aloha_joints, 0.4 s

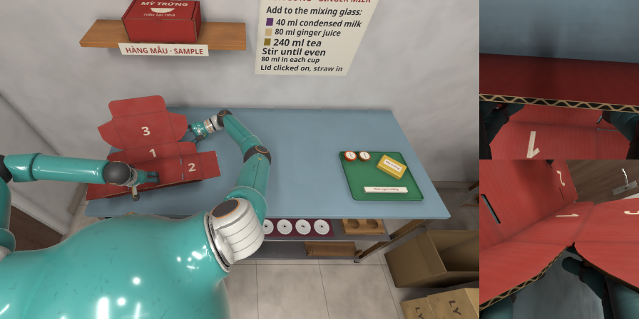R joints 70 42 -47 49 137 -76 -75, 589 -105 49, -7 94 -35, 34 35 87, 6, tips 0 -12 146, 12 12 147, -12 10 146. L joints 95 44 -87 123 49 -80 15, 441 40 22, 43 -7 -90, 4 100 -6, 75, tips 0 47 146, 12 -46 146, -12 -45 147. Torso joints 436. Base. Camera -121 -193 833, 57 -16 -80, -24 -97 2
[1.660, 0.777, -1.525, 2.147, 0.860, -1.388, 0.259, 0.59, 0.000, 0.047, 0.146, 0.012, -0.046, 0.146, -0.012, -0.045, 0.147, 1.220, 0.741, -0.814, 0.854, 2.382, -1.321, -1.307, 0.05, 0.000, -0.012, 0.146, 0.012, 0.012, 0.147, -0.012, 0.010, 0.146, 0.436, 0.000, 0.000, 0.000]

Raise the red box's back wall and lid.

[1.638, 0.782, -1.533, 2.135, 0.844, -1.354, 0.254, 0.58, 0.000, 0.045, 0.146, 0.012, -0.047, 0.147, -0.012, -0.045, 0.146, 1.243, 0.746, -0.833, 0.870, 2.353, -1.385, -1.559, 0.04, 0.000, -0.011, 0.145, 0.012, 0.009, 0.146, -0.012, 0.010, 0.146, 0.436, 0.000, 0.000, 0.000]
